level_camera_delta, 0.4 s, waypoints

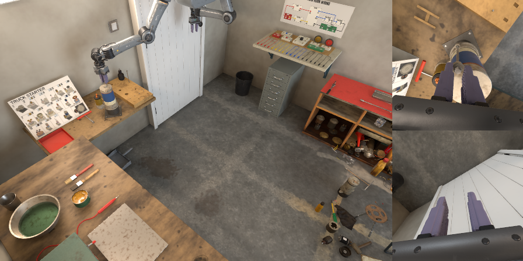R -5 948 2234, 0 100 0, -87 0 -49, 35. L -656 1006 1483, 0 100 0, 92 0 -39, 18. Base. Camera 1266, 1 72 70, 100 -1 0

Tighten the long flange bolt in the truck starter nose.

L501501500500501500500 B500500500
